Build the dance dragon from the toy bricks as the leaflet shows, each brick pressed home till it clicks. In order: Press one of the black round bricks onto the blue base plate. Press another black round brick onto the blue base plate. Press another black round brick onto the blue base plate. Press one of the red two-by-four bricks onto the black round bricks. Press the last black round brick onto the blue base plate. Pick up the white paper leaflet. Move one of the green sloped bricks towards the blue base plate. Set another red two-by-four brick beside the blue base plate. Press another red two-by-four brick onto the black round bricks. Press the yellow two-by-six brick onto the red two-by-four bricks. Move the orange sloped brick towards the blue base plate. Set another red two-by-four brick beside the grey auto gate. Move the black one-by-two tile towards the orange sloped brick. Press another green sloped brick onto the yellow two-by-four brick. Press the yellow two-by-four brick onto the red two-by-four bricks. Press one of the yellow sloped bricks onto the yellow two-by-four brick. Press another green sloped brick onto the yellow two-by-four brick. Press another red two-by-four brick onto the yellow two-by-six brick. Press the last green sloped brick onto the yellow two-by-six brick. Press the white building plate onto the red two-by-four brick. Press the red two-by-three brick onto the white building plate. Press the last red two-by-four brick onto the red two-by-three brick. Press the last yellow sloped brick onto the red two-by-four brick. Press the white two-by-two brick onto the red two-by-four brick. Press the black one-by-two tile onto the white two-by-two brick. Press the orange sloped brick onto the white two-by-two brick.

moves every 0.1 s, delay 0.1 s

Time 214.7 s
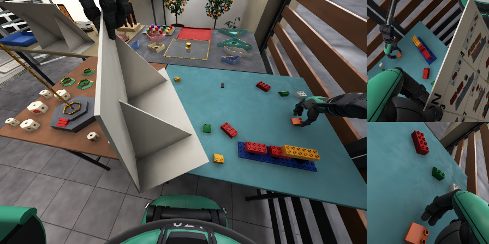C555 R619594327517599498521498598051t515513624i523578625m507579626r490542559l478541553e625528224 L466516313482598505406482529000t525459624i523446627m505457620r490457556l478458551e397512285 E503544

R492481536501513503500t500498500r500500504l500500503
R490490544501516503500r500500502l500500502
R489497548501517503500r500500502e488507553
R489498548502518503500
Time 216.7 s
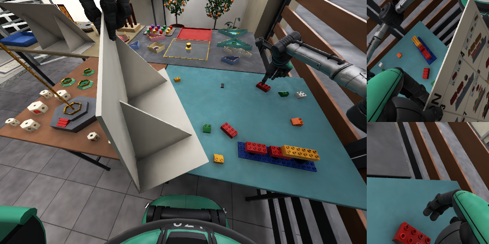C555 R606593384500600502581499558057t515510624i523582625m507582625r490540566l479539559e592537283 L466516314482598505406482529000t525459624i523446627m505457620r490457556l478458551e397512285 E503544

R500520499i500495500m500495500
R500519499t500504500i500495500m500495500
R500514500t500504500i500495500m500495500
R500510499t500504500i500495500m500495500
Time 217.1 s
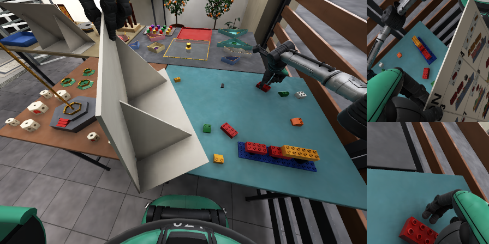C555 R606601384499600502582500557044t515517624i523575625m506575625r490540566l479539559e590541284 L466516313482598505406482529000t525459624i523446627m505457620r490457556l478458551e397512285 E503544

Rt500504500i500495500m500495500
Rt500504500i500495500m500495500
R500499500t500504500i500495500m500495500
Rt500504500i500495500m500495500
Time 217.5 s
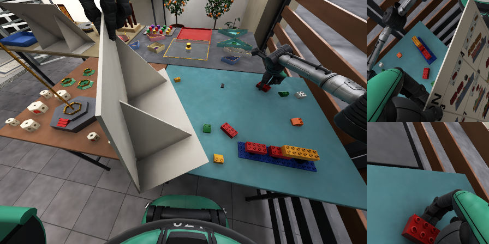C555 R606602384500600502582499557033t515521624i523569625m506569625r490540566l479539559e590541284 L466516314482598505406482529000t525459624i523446627m505457620r490457556l478458551e397512285 E503544

R500498500t500504500i500495500m500495500
R500495500t500499500i500495500m500494500
R500485499t500506499i500497499m500497499
R502476495500498500500t501518496i499493498m500493497r500500498l500500498
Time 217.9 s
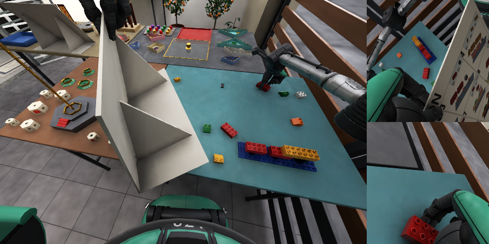C555 R606598384500600502582499557029t515522624i524565625m506565626r490540566l479539559e591540284 L466516313482598505406482529000t525459624i523446627m505457620r490457556l478458551e397512285 E503544

R508477479500494500500t503530491i498490496m499490495r500500497
R514485461500491500500t503531490i498487496m499487494l501500497e551490460
R519490449499488500500t503531490i498485495m499485494r500500497e554490449
R519492446499487501500t503530490r500500497l501501498e547491444
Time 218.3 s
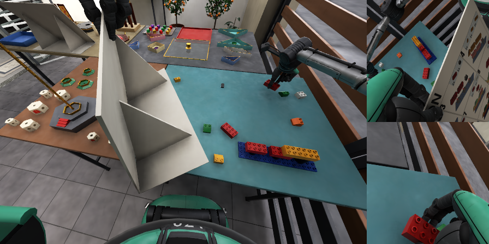C555 R610592371501600502575498566026t515525624i523565625m506565625r490540563l479539556e608536269 L466516313483598505406482529000t525459624i523446627m505457620r490457556l478458551e397512285 E503544

R519493445499486501500l500500498e540491440
R518494445499486501500r500500497l500500498e532489441
R519495444499486501500
R519495445499486501500r500501497l500501498
